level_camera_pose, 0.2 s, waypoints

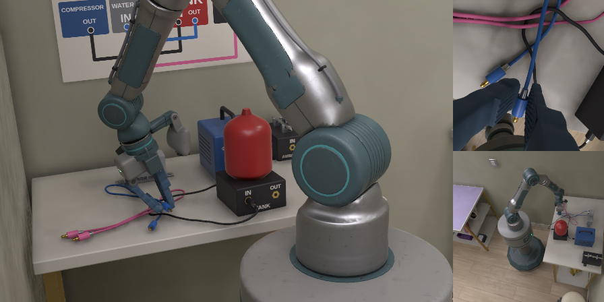R -160 552 1257, 27 95 16, 82 -32 47, 13. Base. Camera 606, -2 33 94, 100 5 0
R460638564527595516582468547013 B500500500

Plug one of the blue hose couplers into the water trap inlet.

R459637565527595514586470541000
